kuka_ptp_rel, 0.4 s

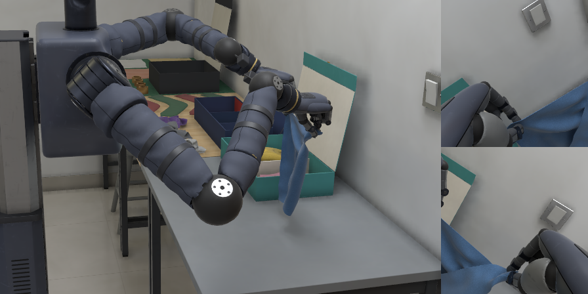R joints 45 41 -36 121 35 -69 42, 581 -132 1103, 36 26 -89, 89 20 42, 0, tips 12 40 125, 17 52 126, 6 45 63, -10 43 56, -22 42 51. L joints 99 38 -99 116 40 -64 89, 581 57 1102, 29 -19 -94, -95 10 -31, 0, tips 15 -41 122, 17 -54 124, 7 -45 63, -10 -43 56, -22 -42 51. Torso joints 741. Base. Camera -38 -1567 1556, 25 92 -31, 97 -25 2

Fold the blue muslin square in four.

R: PTP_REL {A1 -2.87, A2 2.07, A3 -3.02, A4 3.36, A5 -9.93, A6 8.03, A7 -6.75}
